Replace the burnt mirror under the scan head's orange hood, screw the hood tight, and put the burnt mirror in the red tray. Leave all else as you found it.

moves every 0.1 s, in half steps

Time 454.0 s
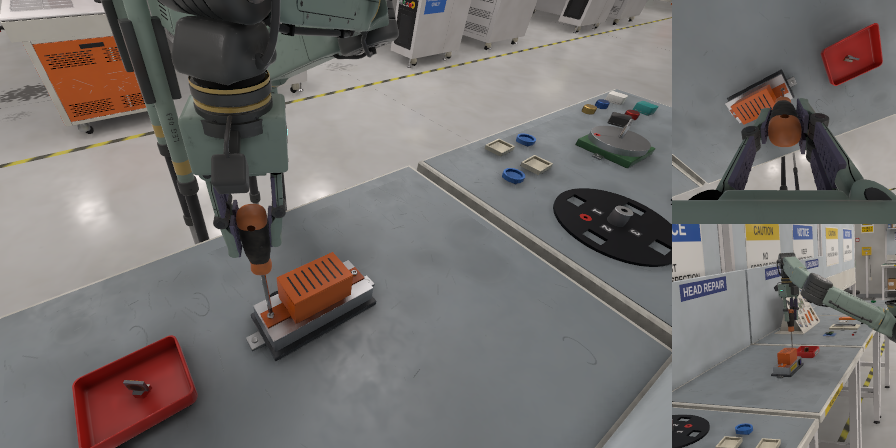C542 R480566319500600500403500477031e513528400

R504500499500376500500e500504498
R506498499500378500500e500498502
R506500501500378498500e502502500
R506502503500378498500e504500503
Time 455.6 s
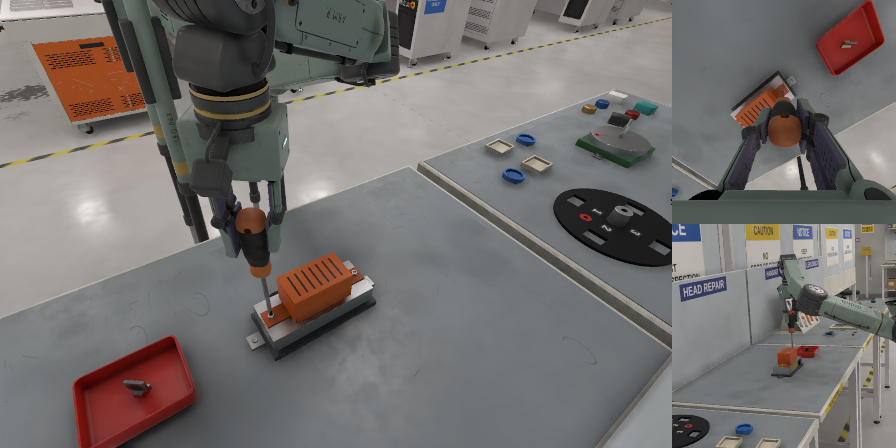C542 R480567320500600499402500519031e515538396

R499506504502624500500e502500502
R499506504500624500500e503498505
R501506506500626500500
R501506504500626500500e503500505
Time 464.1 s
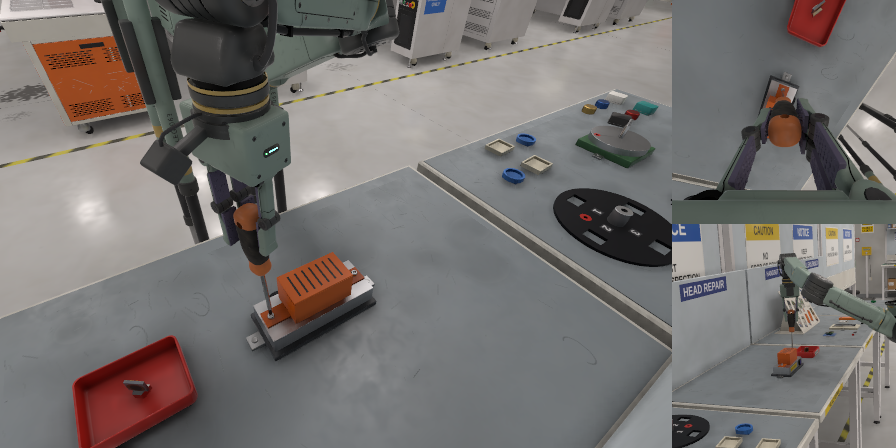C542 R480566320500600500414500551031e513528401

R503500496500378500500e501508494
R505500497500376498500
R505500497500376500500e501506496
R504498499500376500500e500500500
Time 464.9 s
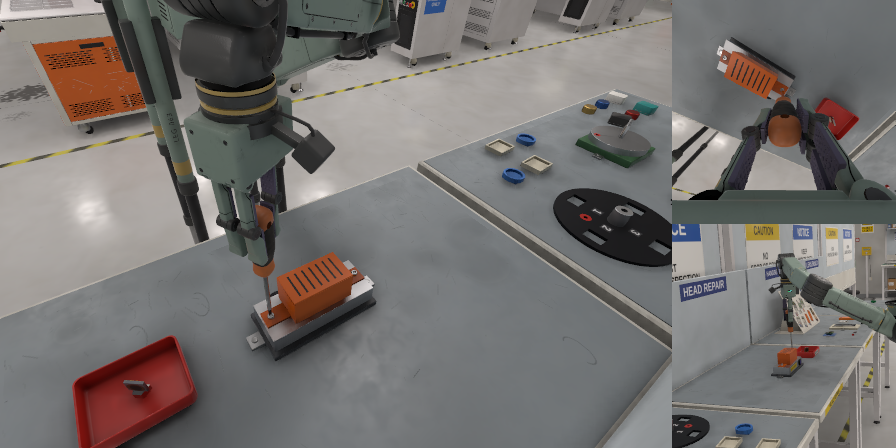C542 R482566319500600500464500407031e513529401

R504510503502426500500
R502514500502478500500
R498512500500542500500
R496506497500592500500
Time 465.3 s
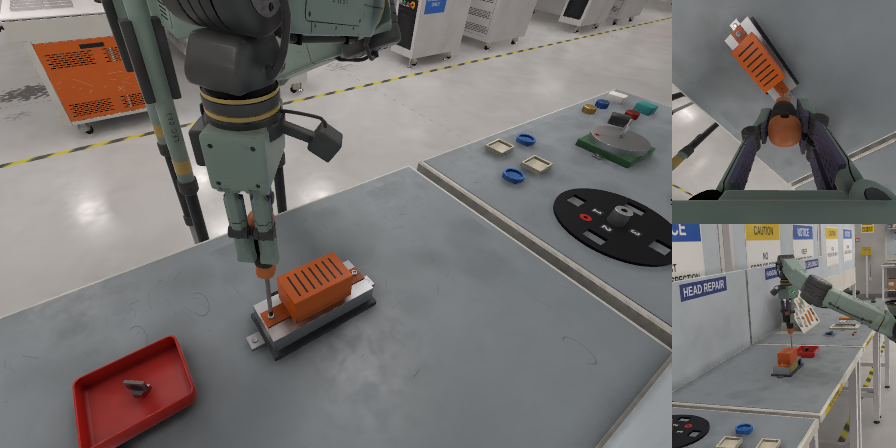C542 R482568319500600500485500401031e514530400

R494506497500620500500
R494506497502624502500
R494506501500626502500
R496506501500624502500
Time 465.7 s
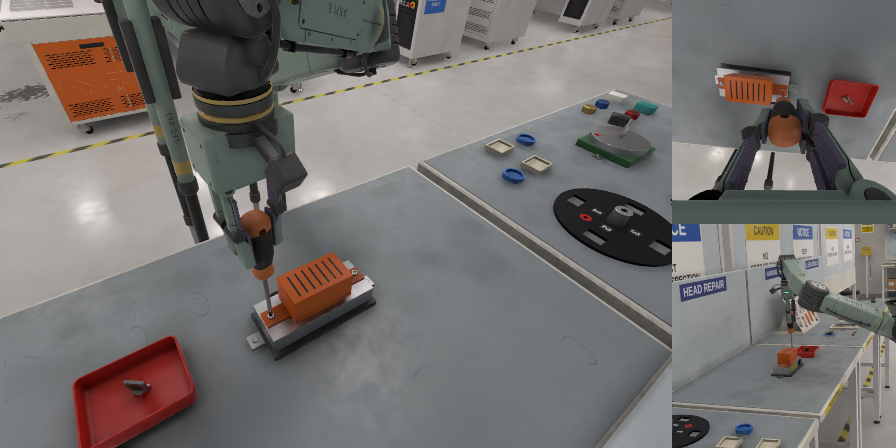C542 R481568319500600500417500445031e515535397

R495506503500626502500
R498506502502624500500
R497506504502624500500e500502500
R499506504502626500500
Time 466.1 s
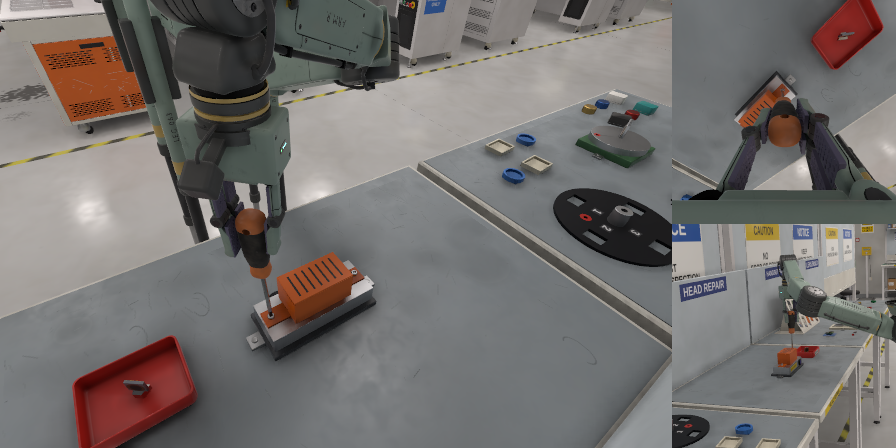C542 R480568320500600500404500529031e516539396

R499506506500624500500e503500505
R501506504500628500500e503498505
R501506504500626500500
R504506503500624498500e503498507
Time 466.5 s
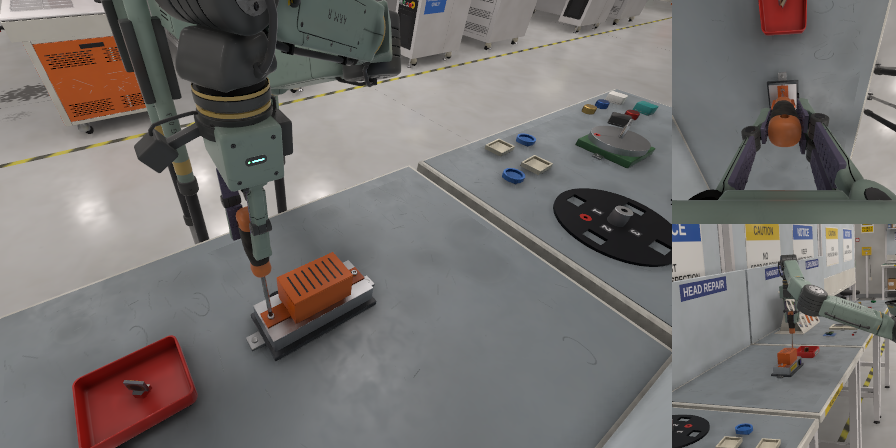C542 R480568321499600500459500591031e516539397

R504506503500626498500
R506506503500626500500e504504503
R506506501500624500500e503496507
R506506499500626500500
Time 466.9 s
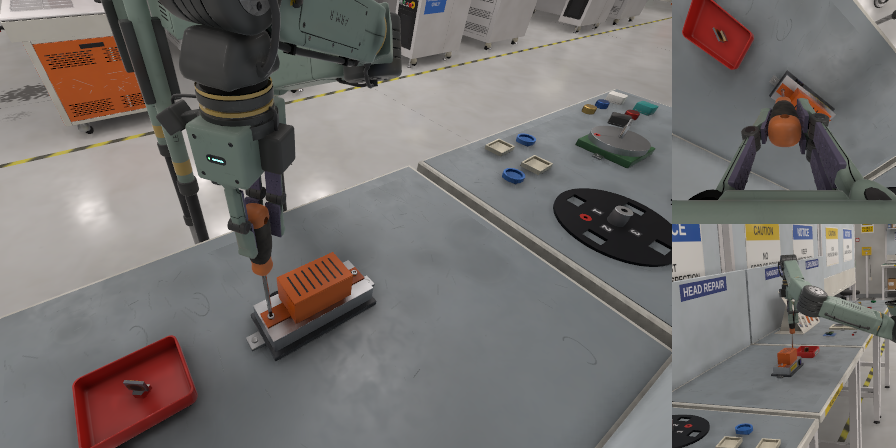C542 R480568322499600500544500590031e517539398

R506506499500626500500e501494506
R505506497500626500500
R505506497498624500500
R503506496498620500500
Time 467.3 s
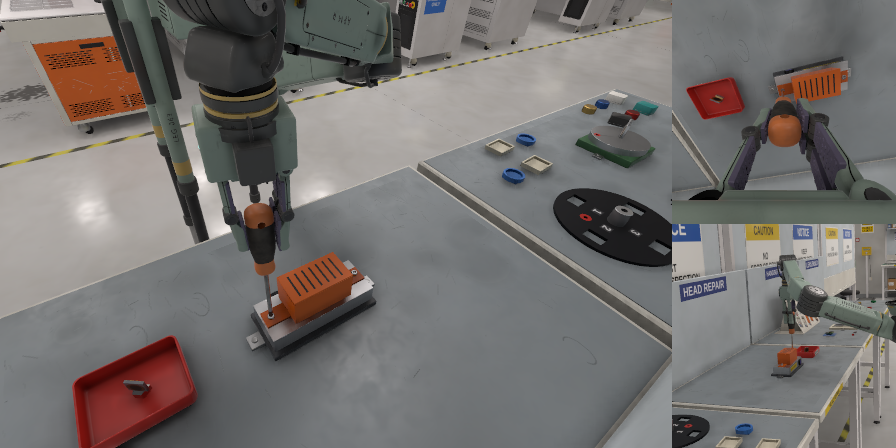C542 R481568321500600501597500524031e517540397

R503506496498578502500
hold
hold
R498506498500502500500
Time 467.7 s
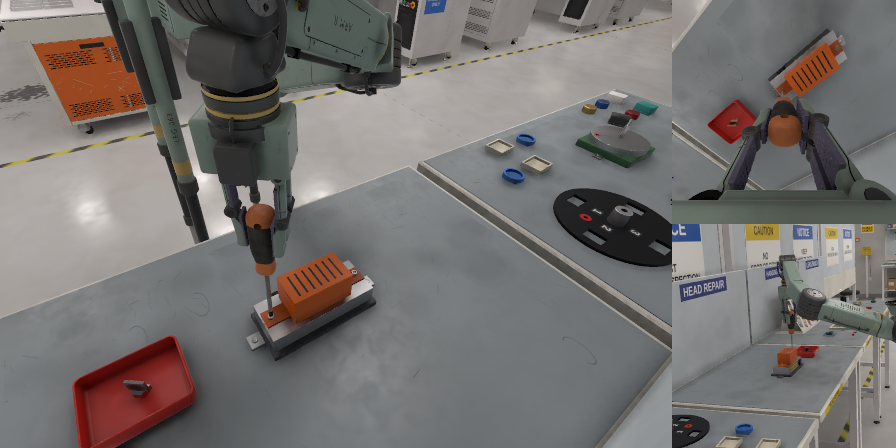C542 R482568321500600500600500491031e517542396

hold
R500506498
hold
R500498500
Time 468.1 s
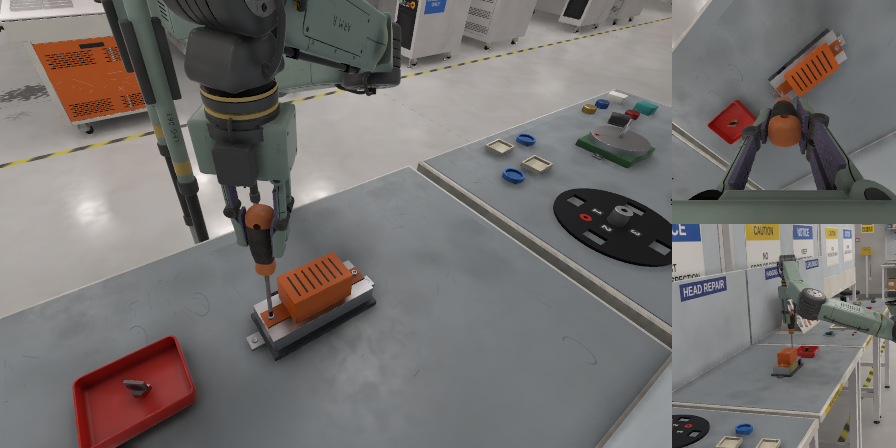C542 R482568321500600501600500491031e517542396

R500490500498494500500
R498488502498454500500
R497492504498408500500e499472516
R495498503500382500500e497468516
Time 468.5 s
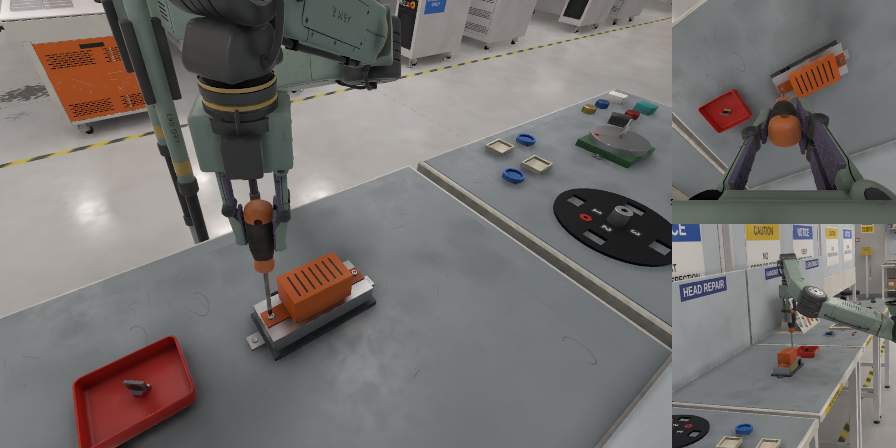C542 R481566321500600500598500521031e517539397

R496500501500376500500
R494500499500378500500
R494500499500378500500
R494498497500378500500
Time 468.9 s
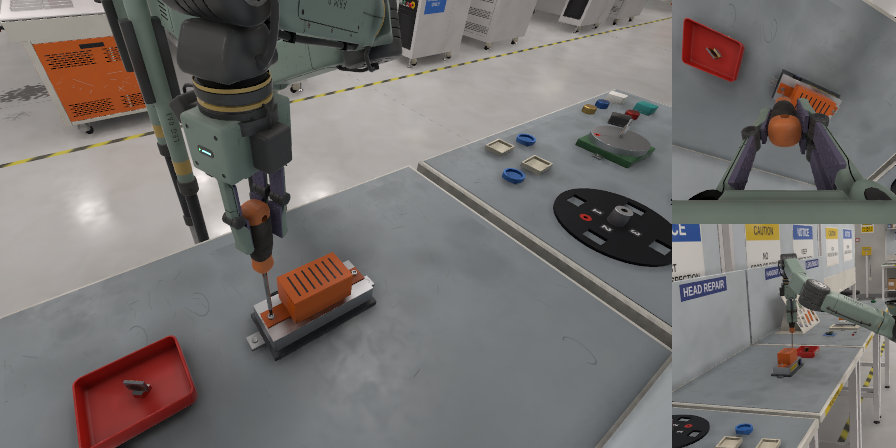C542 R480567321500600500546500589031e515533400

R496498497500378500500
R497498495500374500500e493484505
R499498496498376500500
R499500494500378500500e497502495
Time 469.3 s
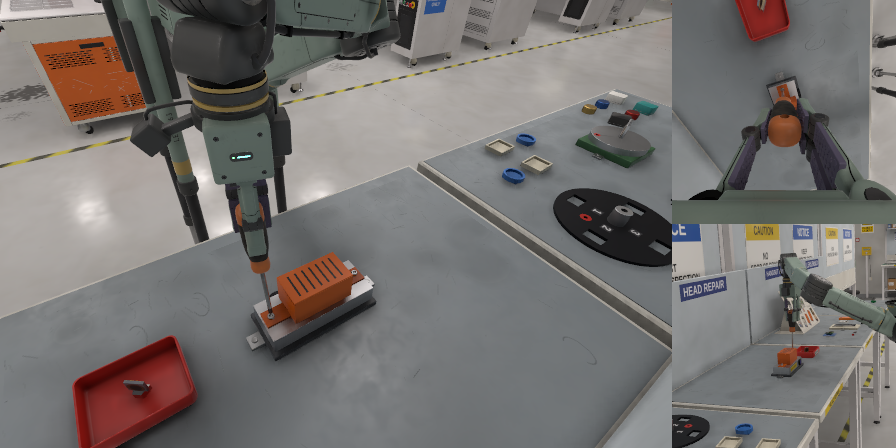C542 R479566321500600500462500593031e513528401

R501500494500376500500e496500497
R501502494500378500500e501510494
R503500496500378498500
R503500496500376500500e501506494
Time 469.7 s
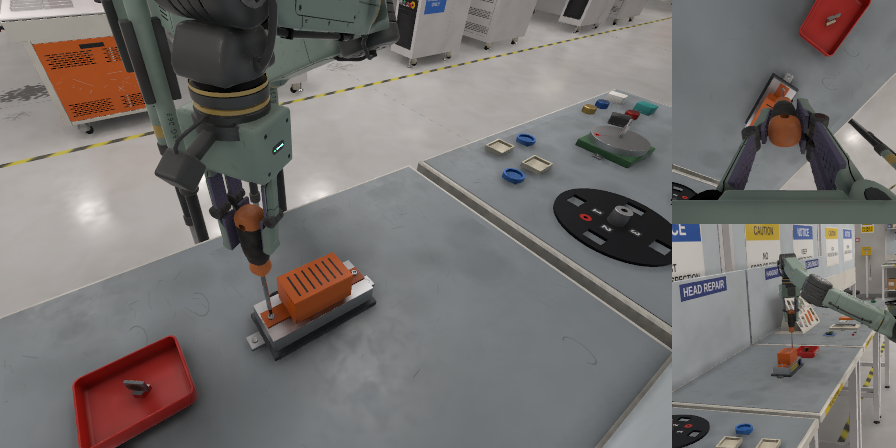C542 R480567320500600500405500531031e513529400

R503498496500376500500
R505500497500376500500e502506498
R506498499500376498500e500500500
R506500501500376500500e504508499
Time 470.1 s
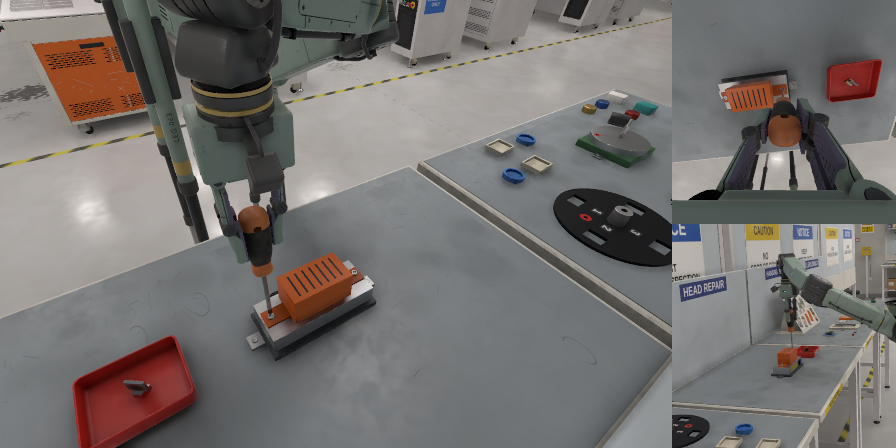C542 R481566319500600500415500447031e513529400

R506500501500376500500e501498504
R504502503500378500500e501498504
R504502503500384500500e502500502
R504510503500426500500
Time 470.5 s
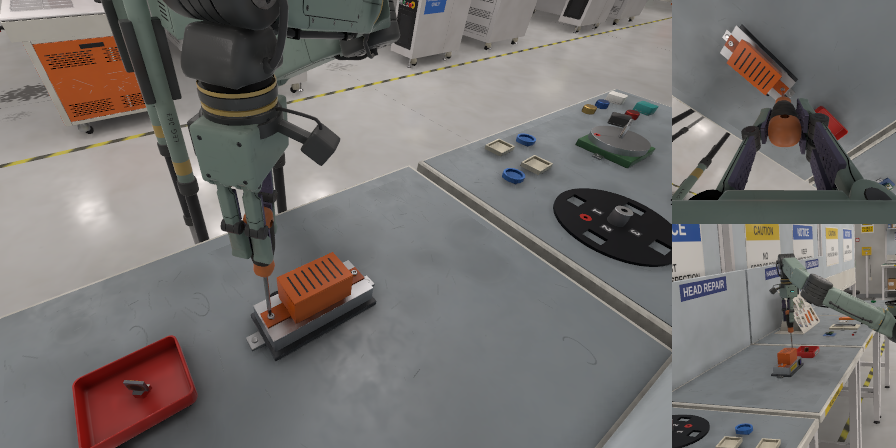C542 R482567319500600500484500401031e513529401

R502514500500478500500
R498512500500542500500
R496506497500592500500
R494506497502620500500
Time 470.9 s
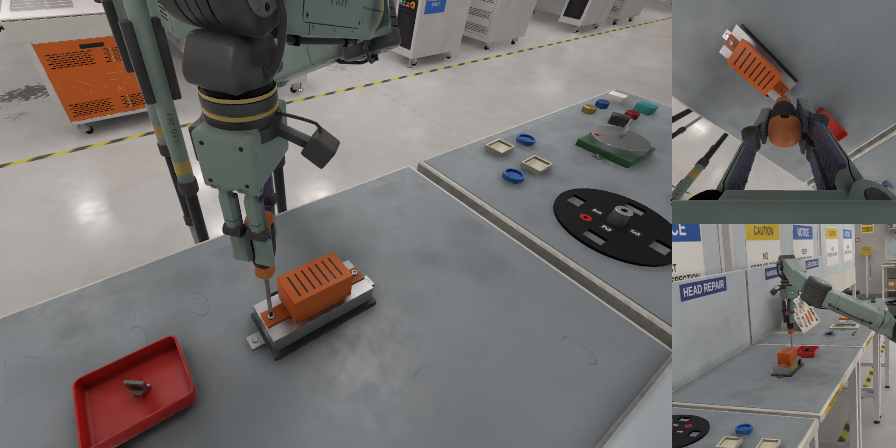C542 R481568319501600499466500406031e514531400

R494506497502624500500
R494506499500624500500
R496506501502628502500
R498506502502624502500
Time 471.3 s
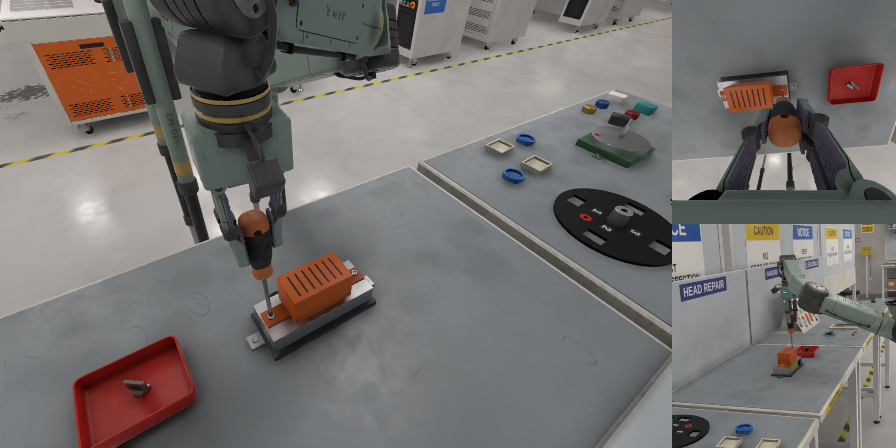C542 R480568319500600500407500464031e515537397

R497506504502628502500
R497506504500626500500e504502503
R499506506500626500500
R499506504500626500500e503498505
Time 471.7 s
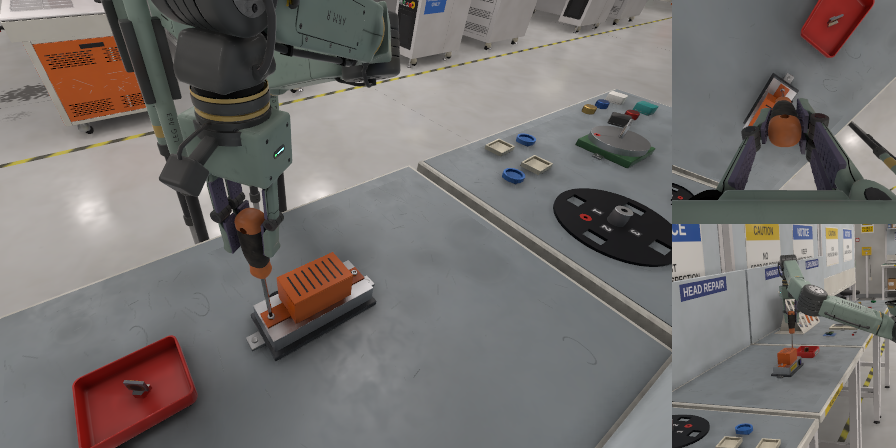C542 R480568320500600499413500549031e516539397

R501506504502624500500e501496504
R501506504502624498500
R503506505500626498500e503500505
R506506503500628500500e503502505
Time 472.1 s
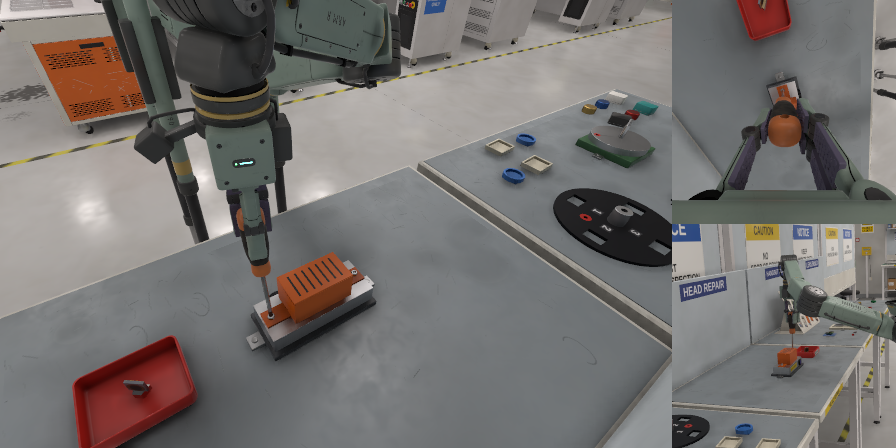C542 R480568321500600500482500598031e516539397

R506506501500624500500e503496507
R506506501500626500500e502498502
R504506499500626498500
R504506499498626500500e502500502
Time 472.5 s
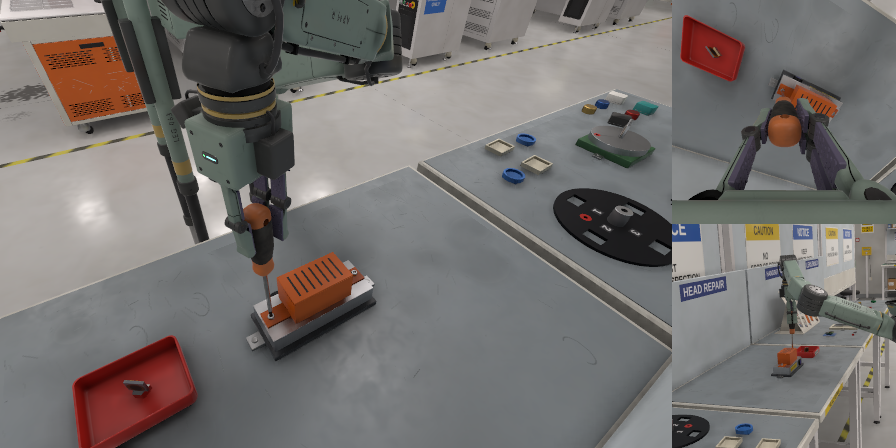C542 R481568322500600500563500578031e517539398

R505506497498626500500
R505506497498624500500e505514497
R503506494500620500500
R503506496500580500500
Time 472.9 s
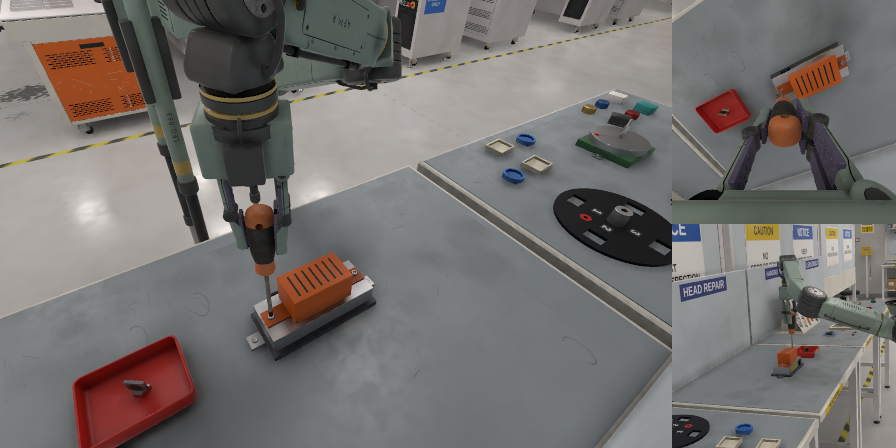C542 R481568321500600501600500504031e517541397

R500506498498534502500
hold
hold
R498498498
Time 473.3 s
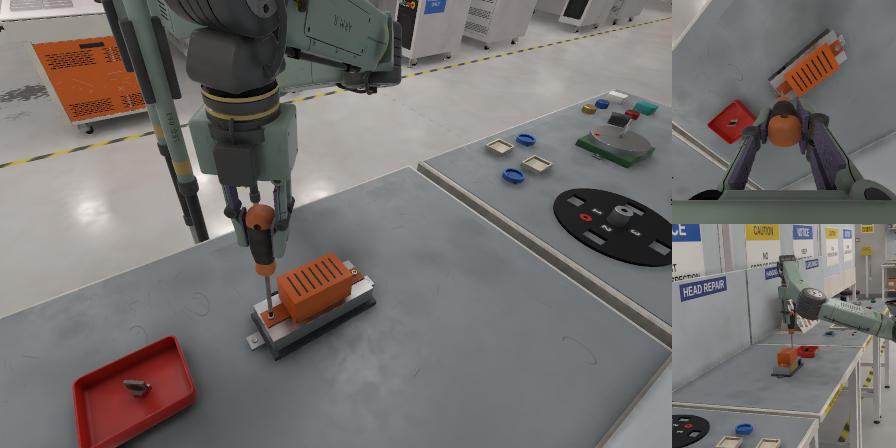C542 R482568321500600500600500491031e517541396

R498490498500496500500
R498488500498458500500
R498490502498414500500
R497498504500388500500
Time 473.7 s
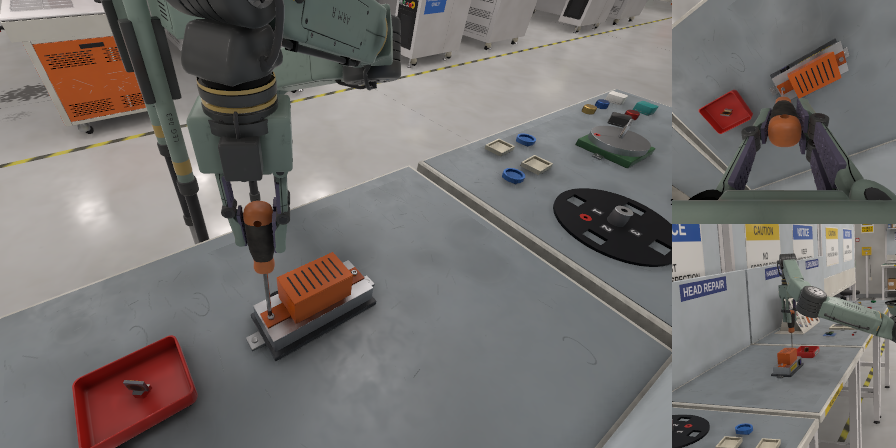C542 R481567321500600500598500519031e516539397

R498500502500384500500
R498500500500384500500
R496498499500384500500
R496500499500384500500e489466514
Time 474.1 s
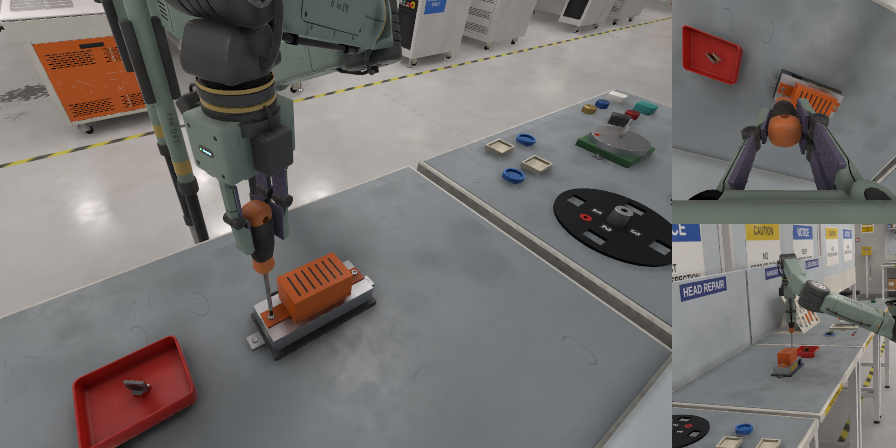C542 R481567321500600500552500585031e515534399

R496504499500392500500
R498508500500430500500
R500514500500478500500
R502512500500528500500
